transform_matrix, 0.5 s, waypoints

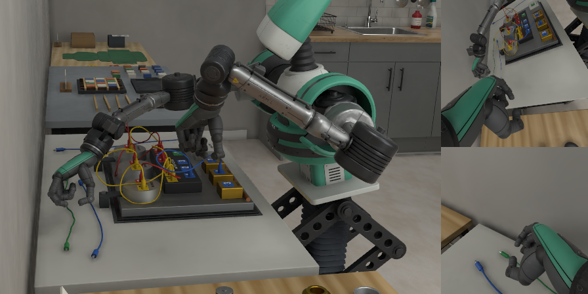R 666 148 88, -5 48 -87, 99 13 2, 11, tips 17 28 107, 17 66 108, 6 44 74, -10 40 66, -22 39 59. L 401 370 261, -14 17 -98, -31 93 20, 11, tips 17 -28 106, 17 -66 108, 6 -43 74, -10 -41 66, -21 -39 60. Base. Camera 708 1620 680, -24 -93 -29, -97 24 4
right matrix: -0.124 0.991 -0.048 0.666 0.866 0.132 0.482 0.148 0.484 0.018 -0.875 0.088; gripper: 0.011; thumb: 0.017 0.028 0.107; index: 0.017 0.066 0.108; middle: 0.006 0.044 0.074; ring: -0.010 0.040 0.066; little: -0.022 0.039 0.059
left matrix: -0.939 -0.315 -0.139 0.401 -0.336 0.927 0.167 0.370 0.076 0.204 -0.976 0.261; gripper: 0.011; thumb: 0.017 -0.028 0.106; index: 0.017 -0.066 0.108; middle: 0.006 -0.043 0.074; ring: -0.010 -0.041 0.066; little: -0.021 -0.039 0.060
base: 0.000 0.000 0.000

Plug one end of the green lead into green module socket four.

right matrix: 0.007 1.000 0.023 0.680 0.844 -0.018 0.537 0.161 0.537 0.015 -0.844 0.021; thumb: 0.016 0.028 0.106; little: -0.021 0.039 0.059
left matrix: -0.939 -0.315 -0.139 0.401 -0.336 0.927 0.167 0.370 0.076 0.203 -0.976 0.261; middle: 0.006 -0.044 0.074
